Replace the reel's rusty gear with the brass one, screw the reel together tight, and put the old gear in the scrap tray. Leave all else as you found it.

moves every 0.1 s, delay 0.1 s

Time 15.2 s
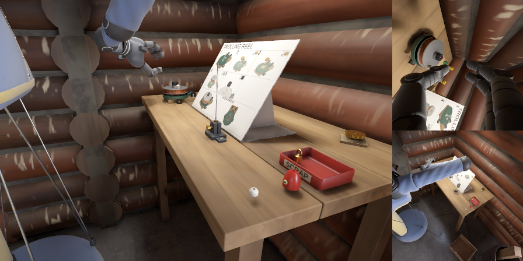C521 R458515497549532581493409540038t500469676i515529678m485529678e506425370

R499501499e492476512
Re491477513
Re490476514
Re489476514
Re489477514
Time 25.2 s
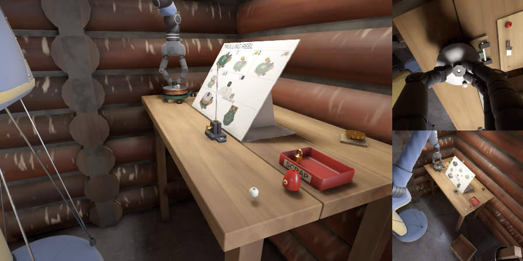C521 R474536515500600500600500498021t500477676i515519677m485524678e448373434

Rt500494501i500510501m500506500
Ri500510501m500504500
Ri500505501m500500501
Rt500499500i500501501
R499499501500514500500t500499500m500499500e525514490
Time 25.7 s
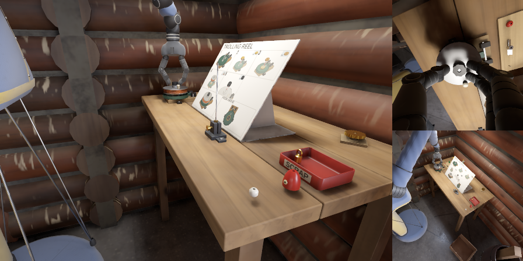C521 R473537515500600500600500498036t500471677i515530678m485529678e449373433

R499499502500535500500e555532473
R501500500500549500500i500499500e559541471
R501499499500553500500
R498498500499553499500
R497498501499553499500
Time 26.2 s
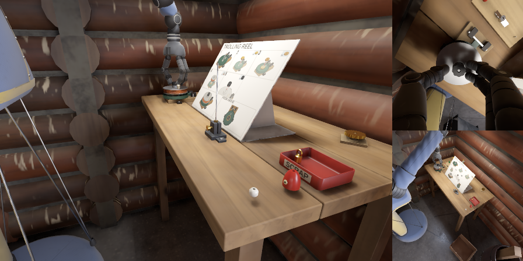C521 R474537515499600501579501438036t500470677i515529678m485529678e469385423

R498499501499553500500
R500500500500553500500
R501500500500553500500
R499499500499553500500e514523496
R499499500499552500500
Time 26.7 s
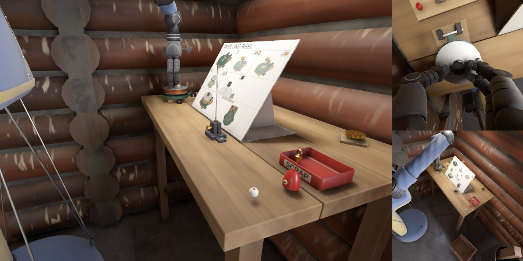C521 R474537515499600501491501400036t500470677i515529678m485529678e480398417

R498499501499551499500
R499499500499551499500
R499499500500548500500e509519497
R500499500500544500500e504509499
R499499500499544500500
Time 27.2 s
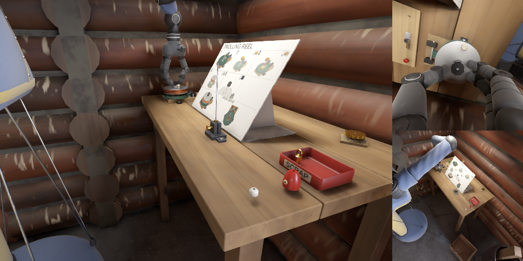C521 R474537515500600500414500450036t500470677i515529678m485529678e487409414

R498499500499547500500
R498500500500549500500e508520498
R499499499500550499500
R499499499499551500500
R498499500500550500500
